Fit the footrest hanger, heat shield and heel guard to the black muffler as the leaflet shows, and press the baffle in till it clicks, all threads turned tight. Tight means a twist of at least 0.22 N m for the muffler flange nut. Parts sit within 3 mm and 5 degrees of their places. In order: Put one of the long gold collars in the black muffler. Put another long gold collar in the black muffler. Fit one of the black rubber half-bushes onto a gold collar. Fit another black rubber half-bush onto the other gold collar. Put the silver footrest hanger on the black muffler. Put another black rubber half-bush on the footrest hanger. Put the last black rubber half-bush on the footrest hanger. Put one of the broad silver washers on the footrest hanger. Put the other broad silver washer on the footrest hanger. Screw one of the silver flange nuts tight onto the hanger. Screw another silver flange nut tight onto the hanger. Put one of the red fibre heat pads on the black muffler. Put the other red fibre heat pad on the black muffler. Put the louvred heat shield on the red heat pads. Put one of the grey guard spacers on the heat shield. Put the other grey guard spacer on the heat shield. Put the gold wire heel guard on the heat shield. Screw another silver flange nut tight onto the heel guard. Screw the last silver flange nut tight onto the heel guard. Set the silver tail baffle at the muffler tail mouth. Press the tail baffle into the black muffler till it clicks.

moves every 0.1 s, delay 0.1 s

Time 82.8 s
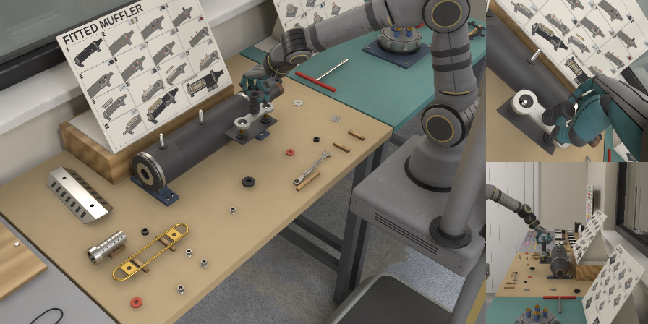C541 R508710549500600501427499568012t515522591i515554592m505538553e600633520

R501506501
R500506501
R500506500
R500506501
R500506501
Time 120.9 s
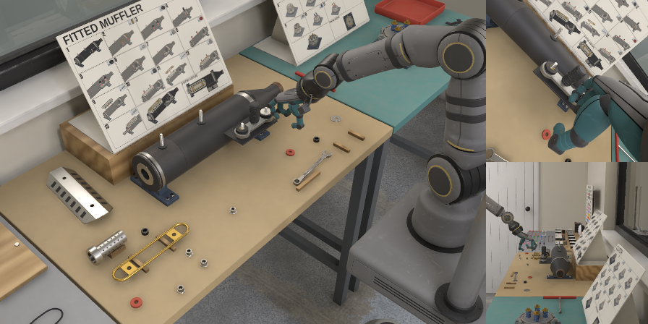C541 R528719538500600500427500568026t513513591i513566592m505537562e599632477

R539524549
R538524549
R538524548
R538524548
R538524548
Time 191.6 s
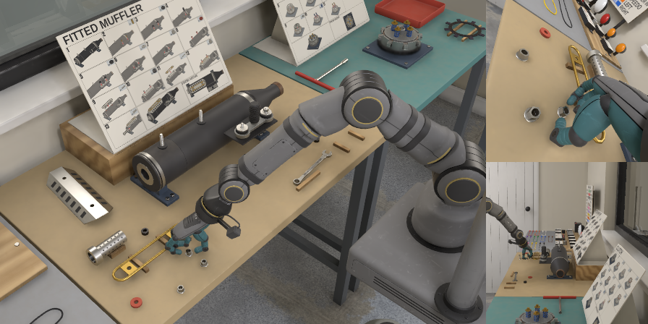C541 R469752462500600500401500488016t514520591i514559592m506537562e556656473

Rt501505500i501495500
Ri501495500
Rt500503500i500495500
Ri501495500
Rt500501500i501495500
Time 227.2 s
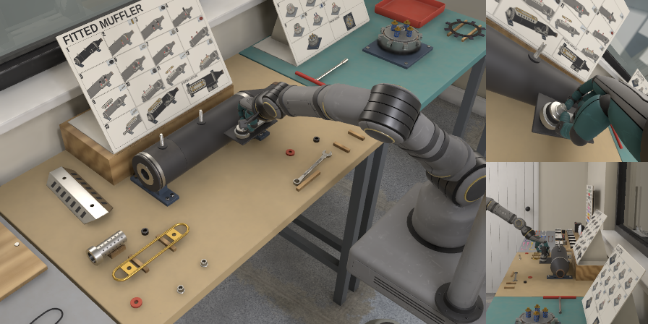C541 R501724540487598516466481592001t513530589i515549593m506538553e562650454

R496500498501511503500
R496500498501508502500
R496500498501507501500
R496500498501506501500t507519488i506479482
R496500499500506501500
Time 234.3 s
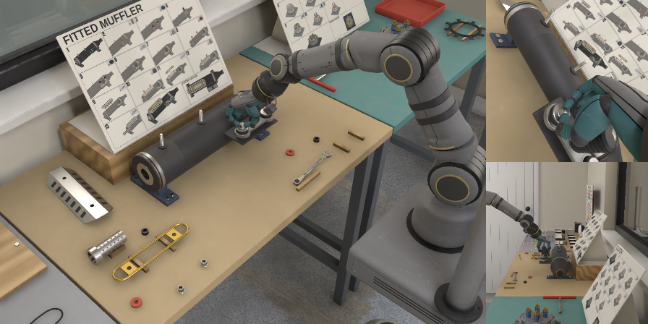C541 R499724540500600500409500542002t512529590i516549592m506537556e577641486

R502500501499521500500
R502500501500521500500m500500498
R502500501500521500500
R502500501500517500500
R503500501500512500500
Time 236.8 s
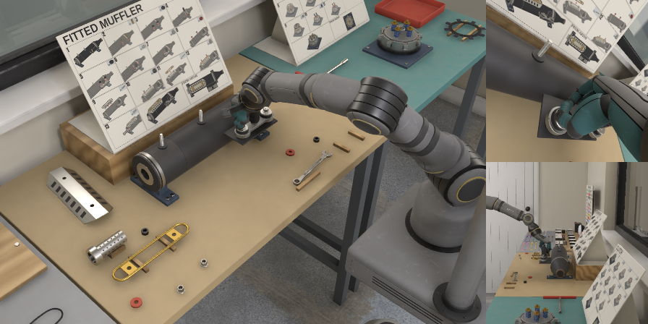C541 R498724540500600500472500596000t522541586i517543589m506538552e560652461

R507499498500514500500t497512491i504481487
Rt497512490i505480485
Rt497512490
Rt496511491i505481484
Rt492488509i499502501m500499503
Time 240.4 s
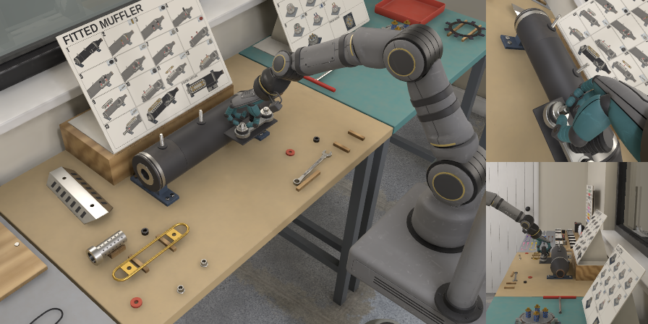C541 R500724540500600500405500530009t515524590i515555592m505537563e579642490

R499500500500493500500i500499500
R499501501500491499500t500505500i500495500
hold
R500500500i500495500
Rt500499500i500499500
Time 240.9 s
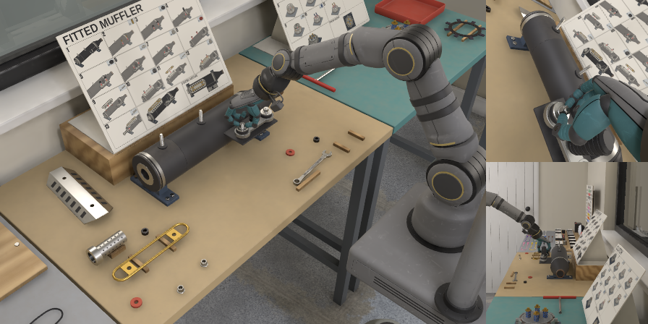C541 R500724540500600500403500524004t515527590i515551592m505537563e579642491

Rt501506496i502491495m500500498
Rt502515491i504484489m500500497
Rt503520487i505479484
Rm500500497
R501499500500504500500t503521487i505478484m500500497
R501500500500511500500
R501500500500518500500m500500497
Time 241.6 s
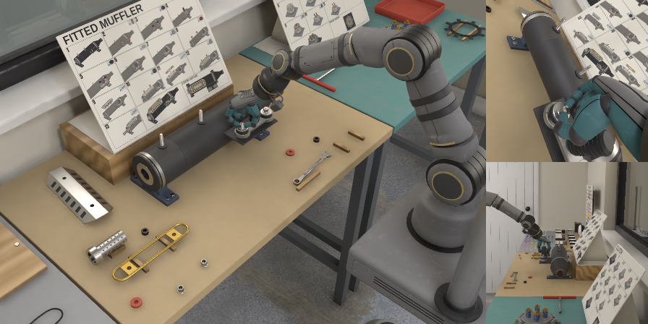C541 R500724540500600500403500525003t515529590i515551592m505537558e579642491

R501500500500521500500i505478483
R501500500500521500500i504481486m500500497
R502500500500521500500
R502501500500522500500
R502501500500522500500t506520486m500501498
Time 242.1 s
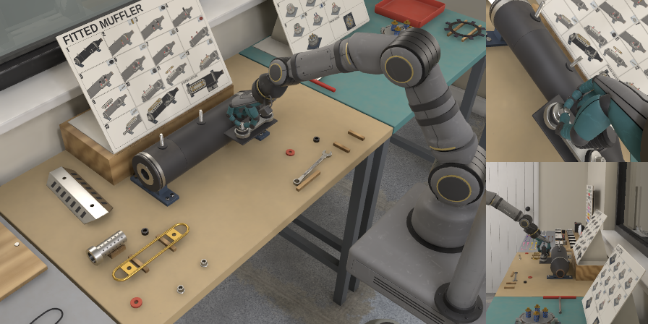C541 R500724540500600500415500552001t512529590i516549591m506537554e576641483

R502501500500522500500
R502501501500522500500
R502501501500519500500
R503501501500515500500
R503501501500511499500t510521485
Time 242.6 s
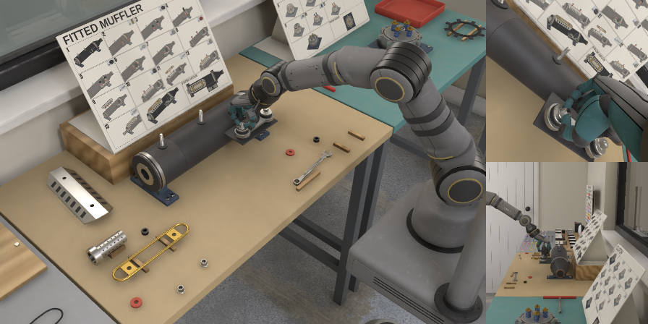C541 R499724540500600500436500577002t509529590i516549592m506538552e570643473

R503501501500509499500
R503501501500508500500
R501499501500498500500
R501499501500496500500
Rt513521484
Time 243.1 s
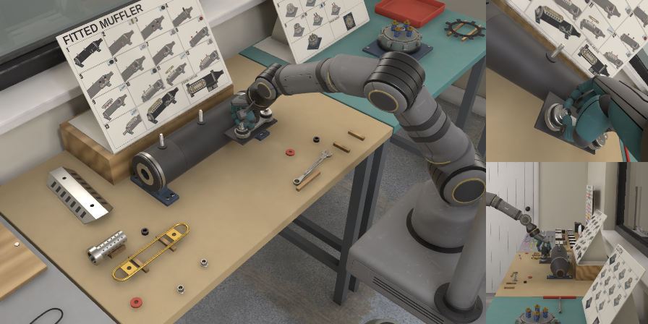C541 R499724540500600500444500583002t508529590i516549592m506538552e567644469

hold
hold
Rt509515491i502486491
Rt502504498i500496498
Rt500499500i500501500
Rt500498500i500502500
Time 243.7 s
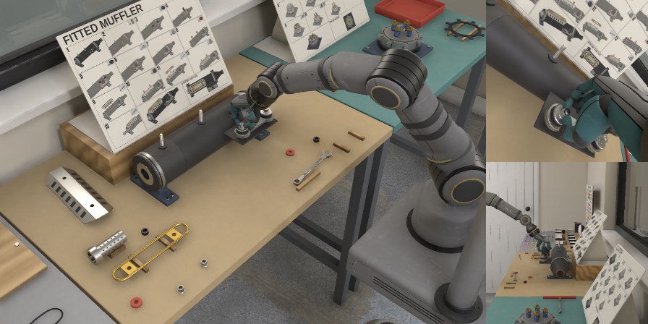C541 R499724540500600500441500581002t508529590i516549592m506538552e568644471

Rt500497500i500503500
Rt501497500i500503500
Rt502495500i499505500m500499502
Rt504497500i499503500m500499506
Rt505499500m500499507
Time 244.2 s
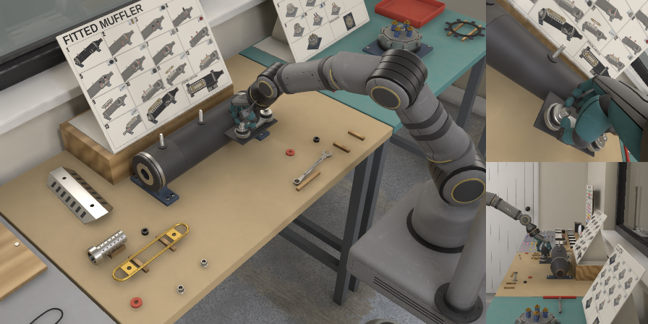C541 R500724540500600500442500581009t509524590i516554592m506537554e568644470

Rm500499506
R501500501500497500500t503500500m500500504
R501501501500486500500m500500503
R501501501499475500500t501500500i499500500
R502499502500469500500
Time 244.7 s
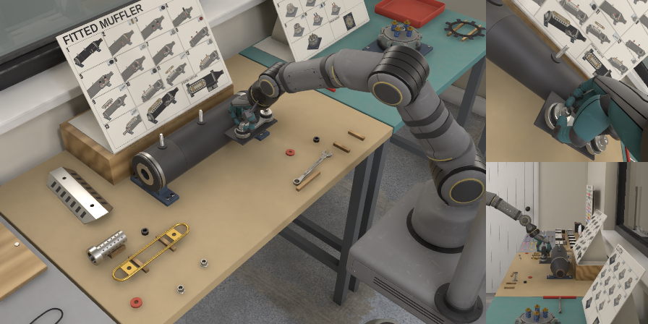C541 R500724540500600500434500575009t514524591i515554592m506536562e569643472

R502498502500467500500
R501498501500466501500
R500498501500469501500
R500498501500479502500
hold
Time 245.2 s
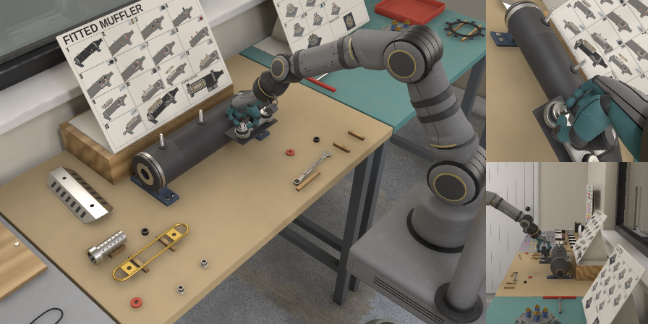C541 R500724540501600501406500535009t514524590i514555592m506536562e579641488

hold
R500499500499500500500
hold
hold
hold
R500500501500502500500
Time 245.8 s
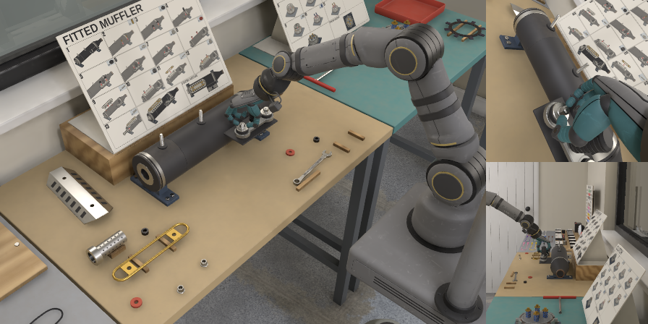C541 R500724540500600500405500531009t514524590i514555592m506536562e580642490

hold
R500500501500497500500
R500501501500492500500t500503500i500497500
R500501501500492500500t501505500i501495500
Ri501495500
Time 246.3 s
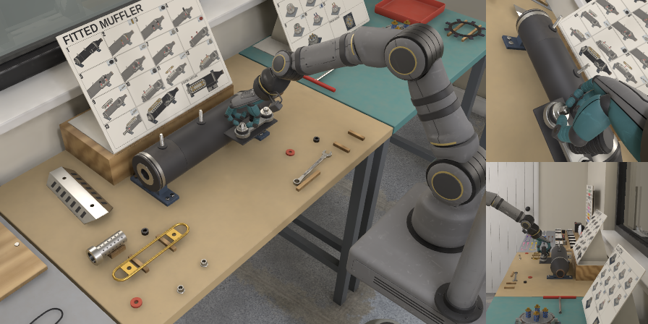C541 R500724540500600500404500527007t514525591i515553592m506536562e580642491

Rt500503500i501495500
Rt500497500i500499499
Rt501506496i502491494m500500499
Rt502515491i504484489m500500497
Rt503520487i505479484
R501499500500501500500m500500497
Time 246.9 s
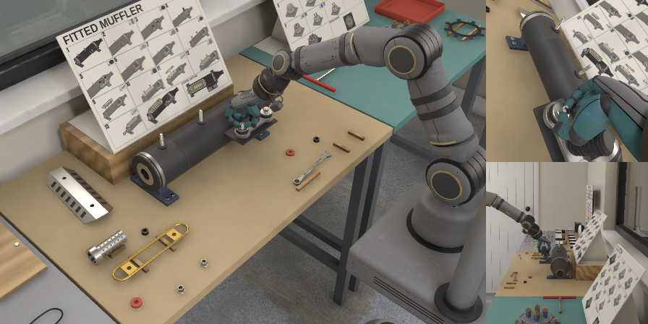C541 R500724540500600500403500525003t515528590i515551592m506536560e580642492

R501499500500505500500t503520487i505478484m500500497
R501499500500510500500
R501499500500513500500t503520487m500500497
R501499500500514500500
R501500500500514499500
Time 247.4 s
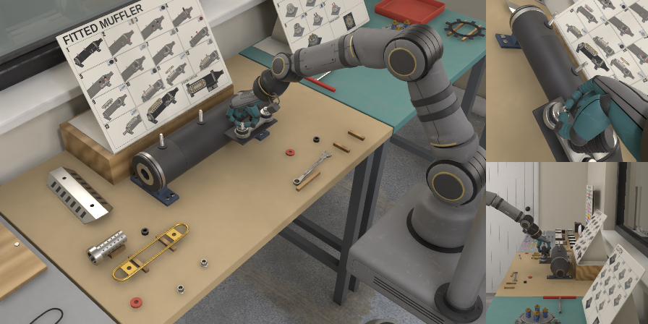C541 R500724540500600500407500536001t514529590i516548591m506536556e579642490

R501500500500514500500t504520486i504480485m500500498
R501500500500514500500
R501500500500515500500
R502500500500515499500i504480486m500501499
R502500500500515500500
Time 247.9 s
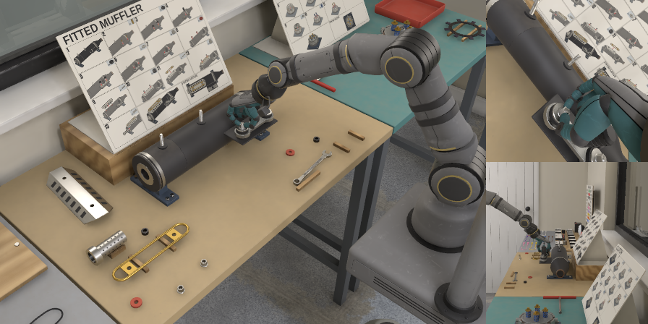C541 R500724540500600500417500556001t512529590i516548591m506536554e576641484

R502500500500515500500
R502500501500514500500
R502500501500511499500
R502501501500509499500
R502501501500507500500t509521485i504480485m500501499
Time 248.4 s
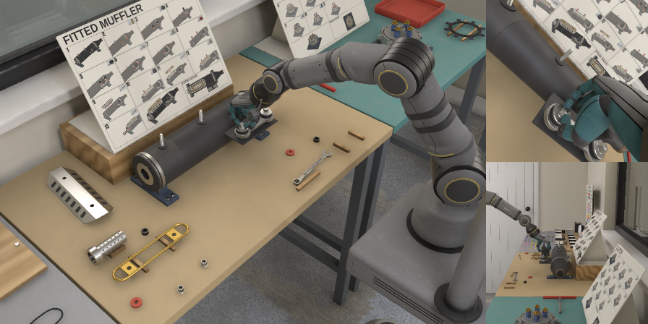C541 R499724540500600500430500571002t510529590i516549592m506537553e572642477

R503501501500506500500
R503501501499505500500
R503501501499505500500
R503501501500506500500
R503501501500506499500
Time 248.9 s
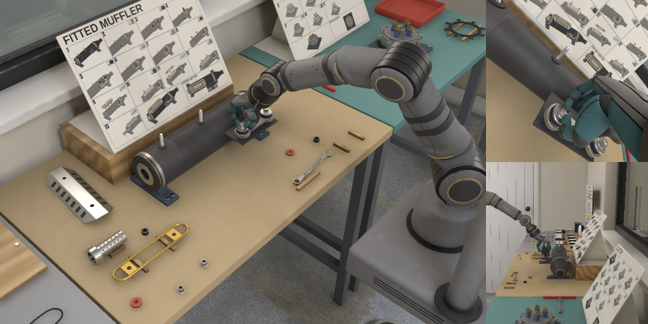C541 R499724540500600500435500576002t509529590i516549592m506538552e571642474

R503501501500506499500t511521484
R503501501500505499500
R503501501500505500500
R503500501500506500500
R503501501499506500500
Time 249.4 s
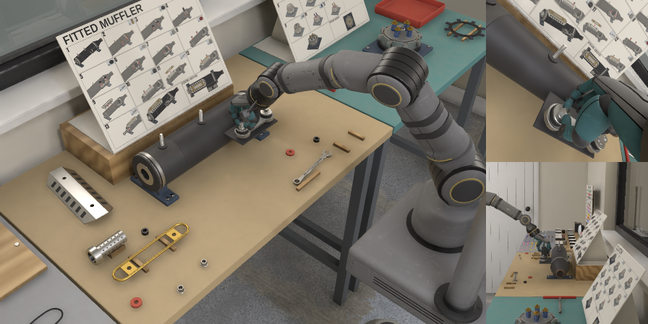C541 R499724540500600500441500581002t509529590i516549592m506538552e569643471

R503501501499506500500
R503500501500506500500
R503500501500506499500t513522484
R503501501500506499500
R503500501500506500500
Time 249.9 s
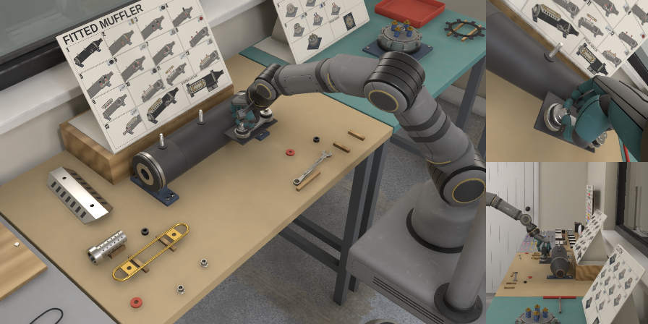C541 R499724540500600500448500585002t509529591i516549592m506538552e567645469

R501499501500498500500
hold
hold
Rt513522483i504481486
hold
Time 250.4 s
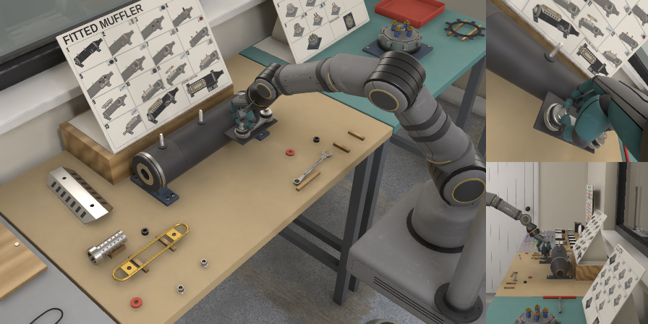C541 R499724540500600500447500585002t509529591i516548592m506538552e567645469

Rt508513493i501489494
Rt499500500i501500500
Rt497499500i501501500
Rt497498500i500502500
Rt500498500i500502500
